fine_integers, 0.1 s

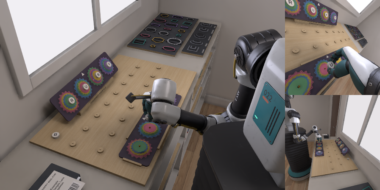R 260 -364 96, 0 -2 -100, 7 -100 2, 21, tips 15 28 124, 24 63 125, 6 65 125, -10 43 56, -22 42 51. Base. Camera 397 357 756, -12 -78 -61, -99 13 2
25967,-36378,9603,31168,1120,17,2071,1522,2832,12438,2365,6341,12514,592,6465,12467,-983,4316,5606,-2187,4176,5131,0,0,0

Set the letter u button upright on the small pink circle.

25631,-36306,8571,31187,849,19,581,1654,4144,12100,2208,5575,12319,584,6019,12288,-999,4303,5582,-2135,4127,5162,-5,-11,0
